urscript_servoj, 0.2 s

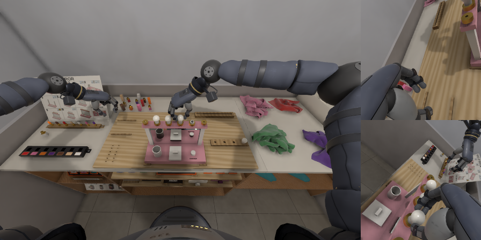R joints 104 29 -105 95 124 -51 -40, 492 -1 1071, 0 -1 -100, -7 100 -1, 22, tips 15 28 124, 24 65 124, 6 65 125, -10 41 57, -22 41 52. L joints 106 68 -115 88 121 -50 -43, 563 357 1034, 1 0 -100, -64 77 0, 35, tips 16 -22 124, 23 -72 125, 6 -72 125, -10 -40 66, -21 -39 59. Torso joints 745. Base. Head 0 48. Camera 129 0 1455, 67 0 -74, 0 -100 0
servoj([1.8123, 0.5083, -1.8341, 1.6612, 2.1724, -0.8822, -0.7019]) # right
rq_move(197) # right
set_thumb([0.015, 0.028, 0.124]) # right
set_index([0.024, 0.065, 0.124]) # right
set_middle([0.006, 0.065, 0.125]) # right
set_ring([-0.010, 0.041, 0.057]) # right
set_little([-0.022, 0.041, 0.052]) # right
servoj([1.8544, 1.1788, -2.0043, 1.5282, 2.1125, -0.8789, -0.7471]) # left
rq_move(161) # left
set_thumb([0.016, -0.022, 0.124]) # left
set_index([0.023, -0.072, 0.125]) # left
set_middle([0.006, -0.072, 0.125]) # left
set_ring([-0.010, -0.040, 0.066]) # left
set_little([-0.021, -0.039, 0.059]) # left
set_torso([0.745])
set_base([0.000, 0.000, 0.0000])
set_head([0.0009, 0.8373])

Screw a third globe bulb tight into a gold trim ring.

servoj([1.9867, 0.5103, -2.0398, 1.8211, 1.9907, -0.6049, -0.1957]) # right
rq_move(237) # right
set_thumb([0.017, 0.040, 0.121]) # right
set_index([0.023, 0.060, 0.123]) # right
set_middle([0.006, 0.058, 0.122]) # right
set_ring([-0.010, 0.042, 0.056]) # right
set_little([-0.022, 0.041, 0.051]) # right
servoj([1.8515, 1.1777, -2.0047, 1.5264, 2.1131, -0.8763, -0.7495]) # left
rq_move(162) # left
set_thumb([0.015, -0.022, 0.124]) # left
set_middle([0.006, -0.071, 0.125]) # left
set_ring([-0.010, -0.040, 0.065]) # left
set_torso([0.746])
